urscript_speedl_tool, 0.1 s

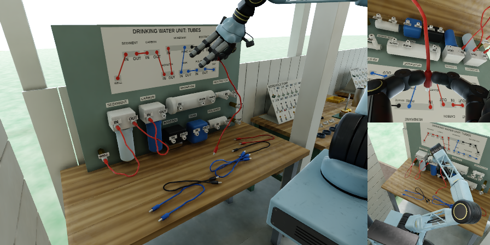R 137 104 918, -38 83 42, -74 0 -67, 8, tips 0 -18 157, 30 125 157, 0 13 159, -30 125 156. Base. Camera 636, -1 39 92, 100 3 0

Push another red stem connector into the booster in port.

speedl(in_tool([-0.003, -0.002, 0.002, 0.00, 0.00, 0.00]), a=5)
rq_move(255)
set_thumb([0.000, 0.000, 0.000])
set_index([0.000, 0.000, 0.000])
set_middle([0.000, 0.000, 0.000])
set_ring([0.000, 0.000, 0.000])
set_base([0.000, 0.000, 0.00])
